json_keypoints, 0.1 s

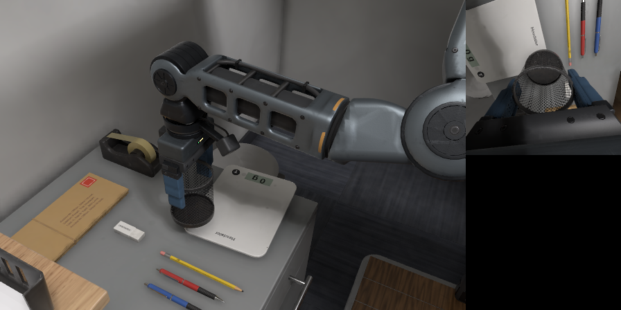R 671 238 134, 0 0 -100, 0 100 0, 80. Camera 345 684 651, 37 -68 -63, -88 -48 0
{"arm": {"points": [671.4, 238.1, 253.9, 671.6, 188.1, 133.9, 671.4, 287.9, 133.8]}}

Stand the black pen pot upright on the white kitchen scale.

{"arm": {"points": [639.3, 192.4, 252.2, 639.4, 145.3, 132.3, 639.2, 239.1, 132.2]}}
